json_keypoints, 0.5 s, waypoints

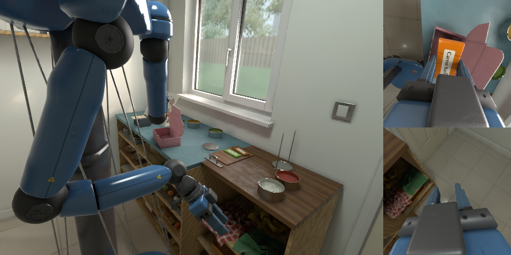R 371 -149 929, 70 -12 -71, -8 -99 9, 39. L 8 712 1035, 1 25 -97, 81 57 16, 51. Base. Camera 284 -650 1416, -4 94 -33, 100 6 5
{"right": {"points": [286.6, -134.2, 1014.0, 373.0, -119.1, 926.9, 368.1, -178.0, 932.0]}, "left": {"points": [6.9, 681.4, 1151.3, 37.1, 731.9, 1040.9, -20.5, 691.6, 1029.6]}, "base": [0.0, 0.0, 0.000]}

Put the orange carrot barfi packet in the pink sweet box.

{"right": {"points": [287.0, -134.4, 1013.8, 373.3, -119.3, 926.7, 368.4, -178.1, 931.8]}, "left": {"points": [31.2, 695.0, 1014.0, 60.0, 710.2, 893.9, 1.8, 678.9, 894.1]}, "base": [0.1, -0.1, 0.000]}
